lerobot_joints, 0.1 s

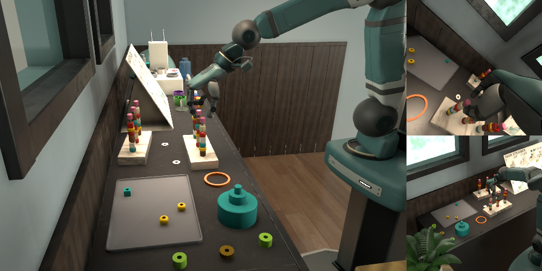R joints 16 1 113 29 0, 542 -124 160, 0 0 -100, 96 -27 0, 12, tips 15 27 125, 15 66 126, 6 44 74. Torso joints 477. Base. Camera 802 690 454, -28 -88 -39, -95 31 0
{"j1.pos": 16.2, "j2.pos": 1.2, "j3.pos": 112.9, "j4.pos": 28.7, "j5.pos": -0.3, "grip.pos": 13, "thumb_x.pos": 15.3, "thumb_y.pos": 27.4, "thumb_z.pos": 124.6, "index_x.pos": 15.1, "index_y.pos": 65.8, "index_z.pos": 125.6, "middle_x.pos": 6.5, "middle_y.pos": 43.7, "middle_z.pos": 74.0, "t1.pos": 477.2, "forward.pos": 0.0, "left.pos": 0.0, "turn_left.pos": 0.0}

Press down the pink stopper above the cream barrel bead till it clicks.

{"j1.pos": 16.1, "j2.pos": 1.6, "j3.pos": 114.0, "j4.pos": 27.2, "j5.pos": -0.2, "grip.pos": 13, "thumb_x.pos": 15.2, "thumb_y.pos": 27.9, "thumb_z.pos": 124.0, "index_x.pos": 15.0, "index_y.pos": 66.2, "index_z.pos": 125.6, "middle_x.pos": 6.6, "middle_y.pos": 43.5, "middle_z.pos": 74.2, "t1.pos": 477.2, "forward.pos": 0.0, "left.pos": 0.0, "turn_left.pos": 0.0}
